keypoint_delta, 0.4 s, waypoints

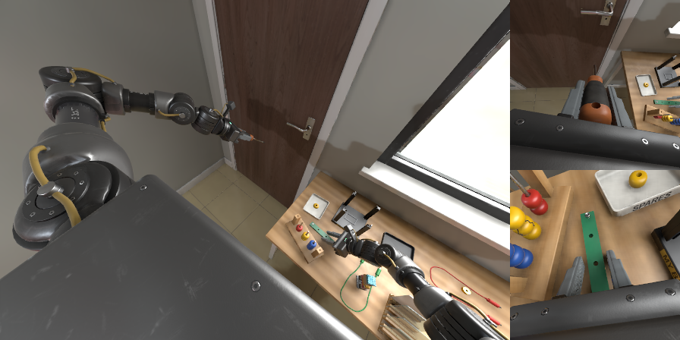R 351 853 259, -46 72 52, 75 0 66, 35. L -41 487 575, 61 67 42, 56 0 -83, 32. Base. Camera 869, 0 79 62, 100 0 0

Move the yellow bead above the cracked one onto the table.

R445369501520518495527520486 L500500500482499527518500473 B500500500
